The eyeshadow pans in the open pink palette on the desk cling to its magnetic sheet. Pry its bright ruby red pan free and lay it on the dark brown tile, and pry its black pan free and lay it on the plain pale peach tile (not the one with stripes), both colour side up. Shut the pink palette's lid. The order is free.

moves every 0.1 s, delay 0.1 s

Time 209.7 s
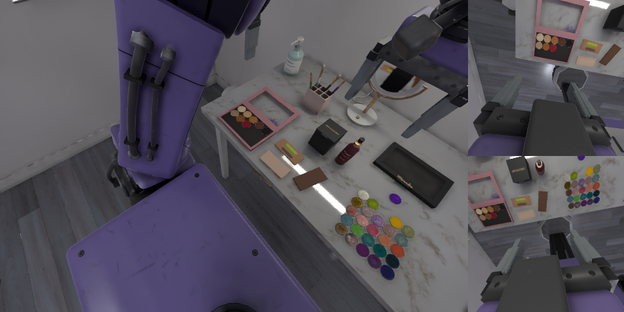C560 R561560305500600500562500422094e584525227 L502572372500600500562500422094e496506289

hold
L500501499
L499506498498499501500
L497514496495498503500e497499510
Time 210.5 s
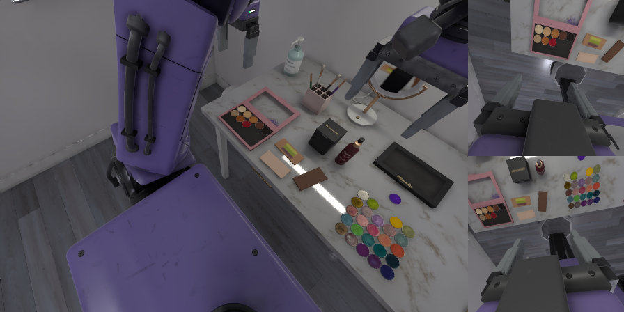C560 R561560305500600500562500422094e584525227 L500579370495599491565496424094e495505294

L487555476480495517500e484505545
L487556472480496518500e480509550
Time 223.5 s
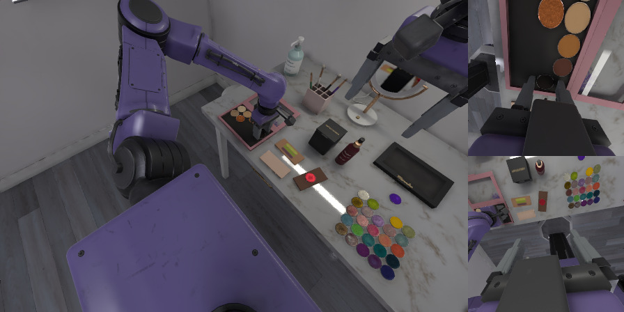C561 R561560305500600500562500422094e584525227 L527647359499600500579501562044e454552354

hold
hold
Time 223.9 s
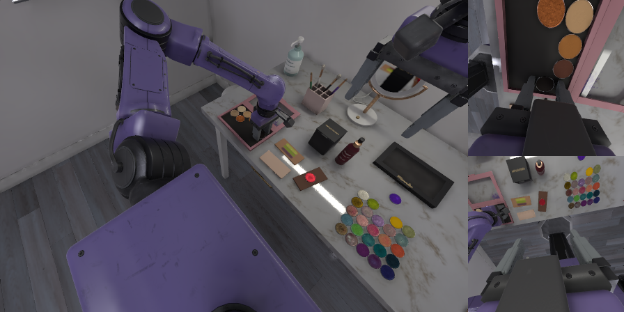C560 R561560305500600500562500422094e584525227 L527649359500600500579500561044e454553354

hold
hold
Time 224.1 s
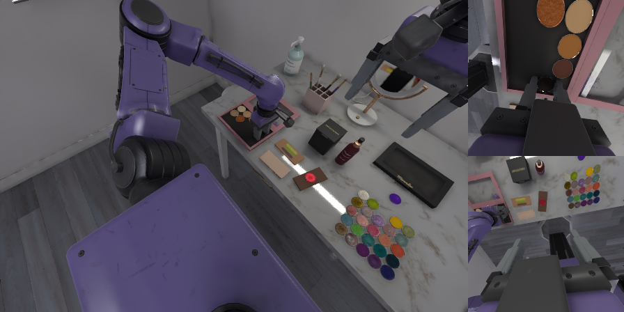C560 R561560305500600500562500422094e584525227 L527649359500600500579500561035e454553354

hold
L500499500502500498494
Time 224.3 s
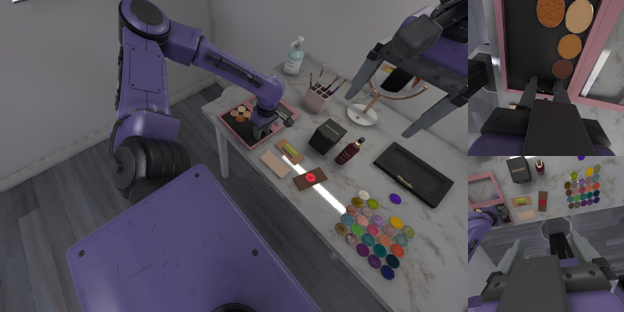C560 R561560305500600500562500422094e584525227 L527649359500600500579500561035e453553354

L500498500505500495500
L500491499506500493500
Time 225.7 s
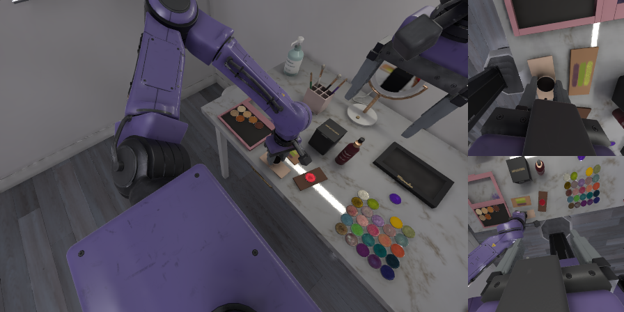C560 R561560305500600500562500422094e584525227 L537645327500600500595500532035e469545353

L500501499500501500500
hold
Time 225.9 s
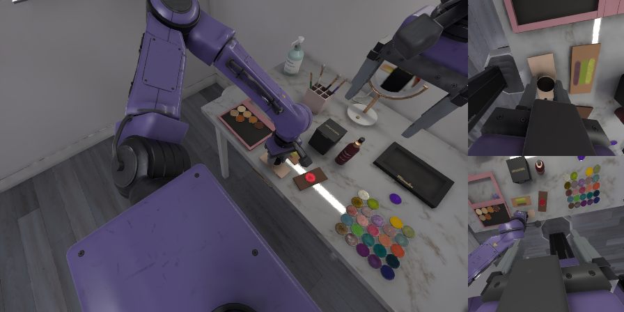C560 R561560305500600500562500422094e584525227 L537645327500600500595500532035e470546353

hold
L500503500
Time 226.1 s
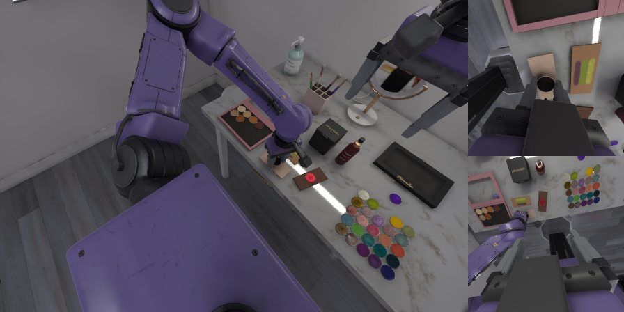C561 R561560305500600500562500422094e584525227 L537645327500600500595500531035e471546353

L500506500
L499509500
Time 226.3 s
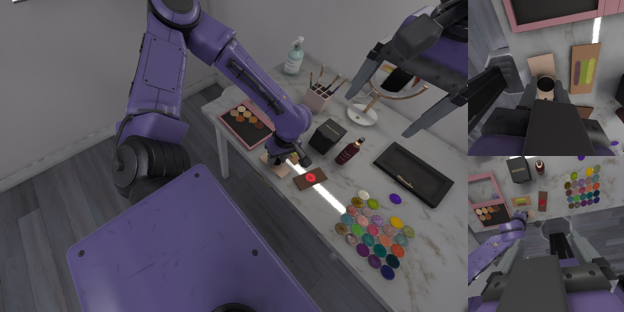C560 R561560305500600500562500422094e584525227 L537646327500600500595500531035e471546353

L499509500
L499507499
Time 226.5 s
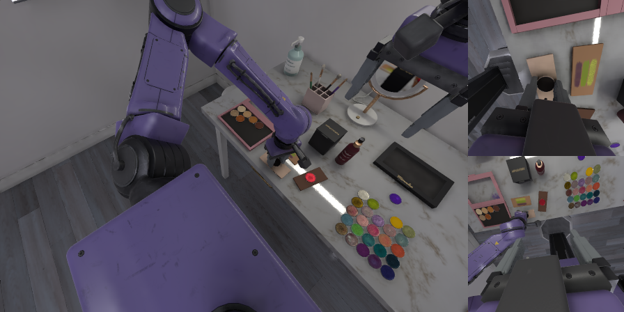C560 R561560305500600500562500422094e584525227 L537647327500600500595500531035e471546353

hold
hold
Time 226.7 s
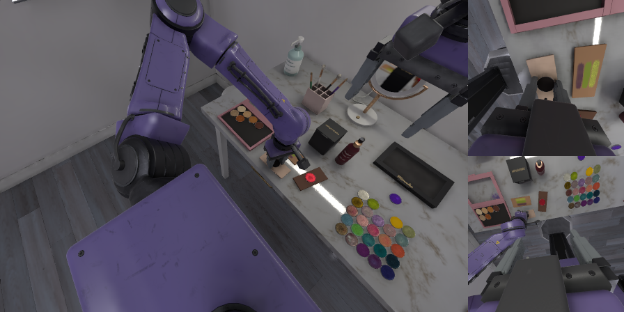C561 R561560305500600500562500422094e584525227 L537648326500600500595500531035e472547353

hold
L500500500500500500510
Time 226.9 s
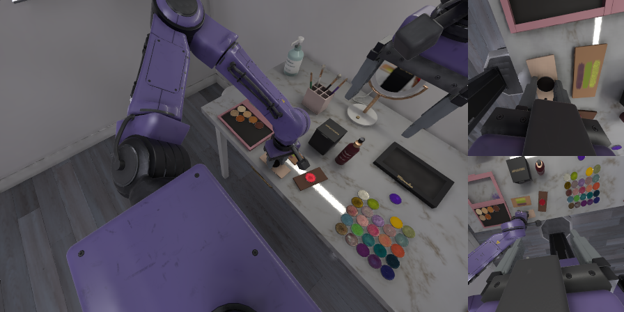C560 R561560305500600500562500422094e584525227 L537648326500600500595500531035e472547353

L501500500500500500509
hold
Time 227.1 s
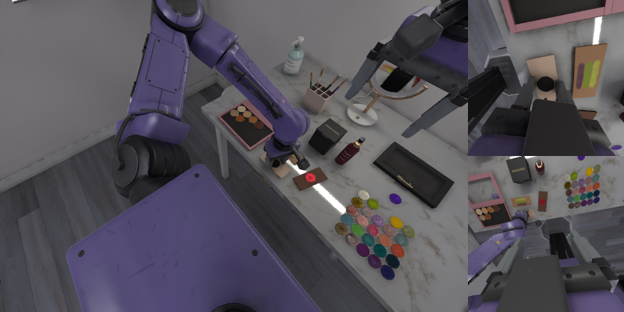C560 R561560305500600500562500422094e584525227 L537649326500600500595500531045e472547353

hold
L500498501
L499489505500500499500
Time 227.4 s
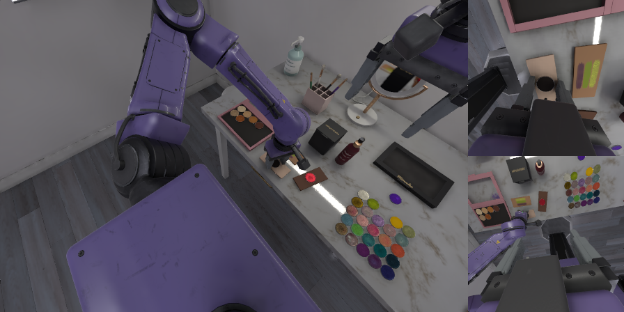C560 R561560305500600500562500422094e584525227 L537649326500600500595500531044e472547353

L499479512500501497500
L498471526501502492500e457502501
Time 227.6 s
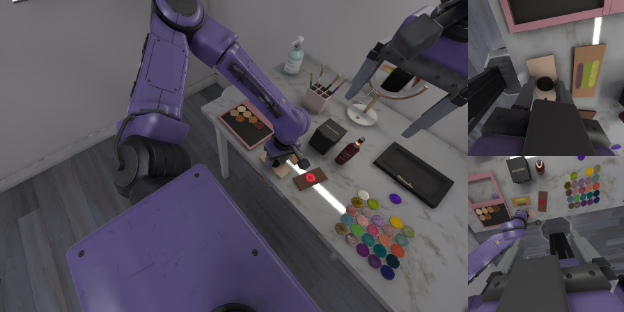C561 R561560305500600500562500422094e584525227 L537648327500600500595500531044e471546353

L497469539502503488500e440514502
L497477550503504483500
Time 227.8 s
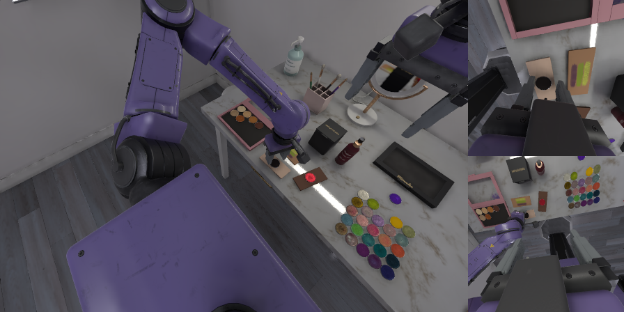C560 R561560305500600500562500422094e584525227 L536644329502600500595498531044e466546353

L497487555504505481500
L497495557504506480500
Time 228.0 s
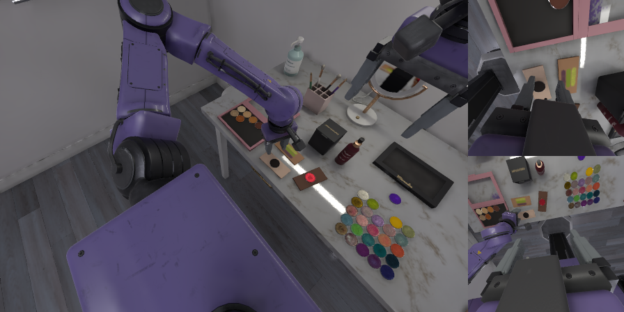C560 R561560305500600500562500422094e584525227 L536639336510599501595490529044e454550354

L497497558505506479500
L496498557504506479500
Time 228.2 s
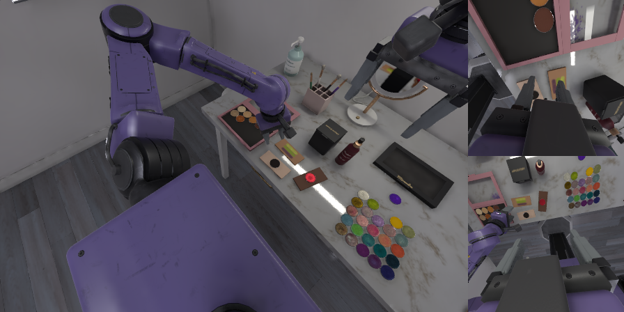C561 R561560305500600500562500422094e584525227 L536637348525597503594476525044e443557352

L496497558504506479500
L496497558504506479500
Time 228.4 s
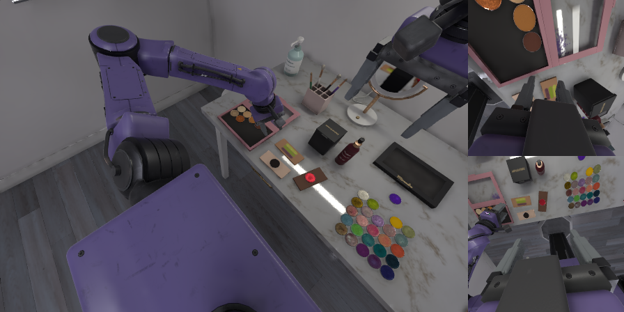C561 R561560305500600500562500422094e584525227 L535637355533594504592467522044e434565350

L496497558505506479500
L497496557505506478500
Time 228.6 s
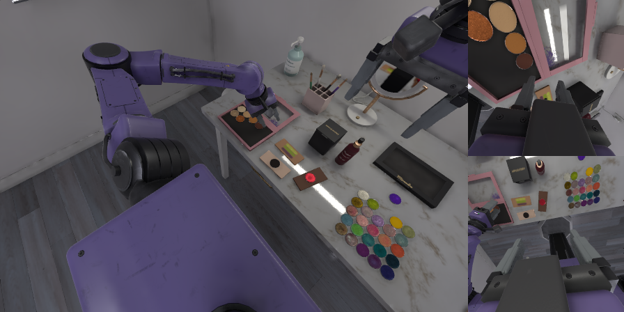C561 R561560305500600500562500422094e584525227 L535636367548588504586452517044e428571347

L496496557505506478500
L496495557504506478500
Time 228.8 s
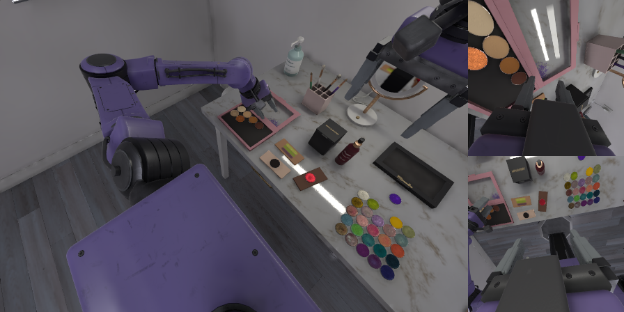C561 R561560305500600500562500422094e584525227 L534636377558581504580442512044e425575345

L495495557504506479500
L495495555505505480500
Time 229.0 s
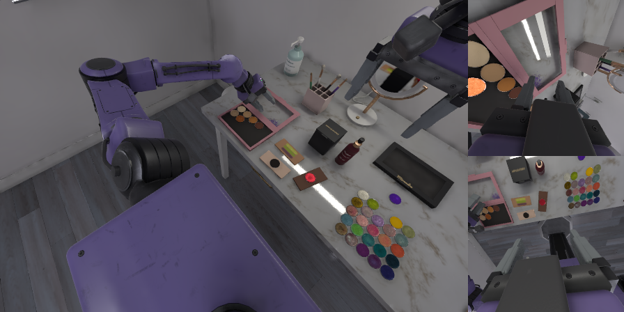C560 R561560305500600500562500422094e584525227 L533635384566575503574434509044e424576344

Re500500499 L495495554505504481500e523481514
L495495553505504481500e530485518
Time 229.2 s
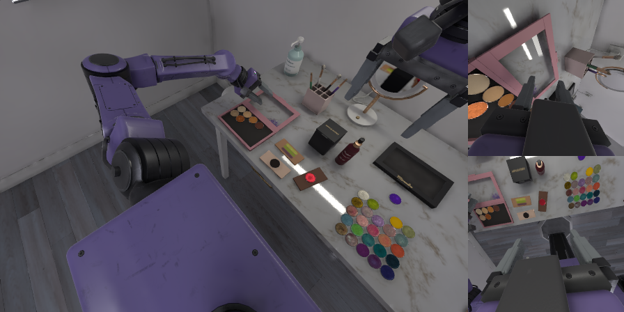C561 R561560305500600500562500422094e584525227 L532634395577564501564423505044e427574346

L496495553504505480500e539493520
L498500552504505479500
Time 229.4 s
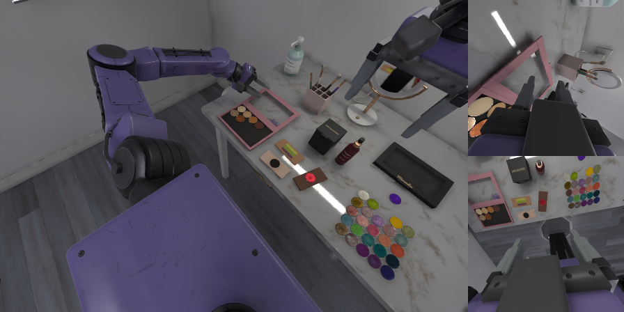C560 R561560305500600500562500422094e584525227 L531634404583556501556417502044e431570349

L499508550504505479500
L501516540504503482500
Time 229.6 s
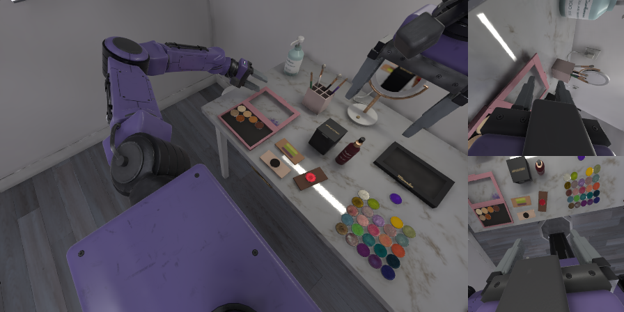C560 R561560305500600500562500422094e584525227 L530633411587549499549413499044e439569353

L502521528504502486500
L501518515502501491500
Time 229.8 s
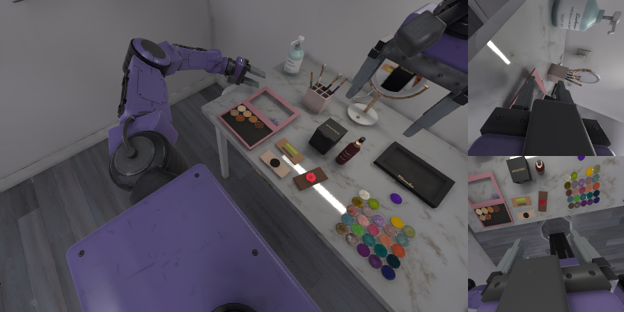C561 R561559305500600500562500422094e583525227 L530635421593537497536407495044e449574356

L500511506
hold
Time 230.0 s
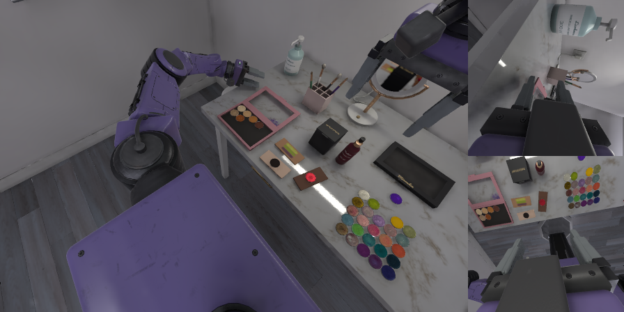C561 R561559305500600500562500422094e583525226 L530639424595531496530405493044e456580356

hold
hold
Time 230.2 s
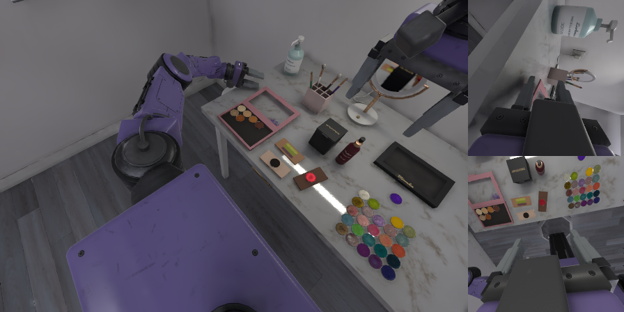C561 R561559305500600500562500422094e583525227 L530640425596529496529404493044e458582356

hold
L503504496
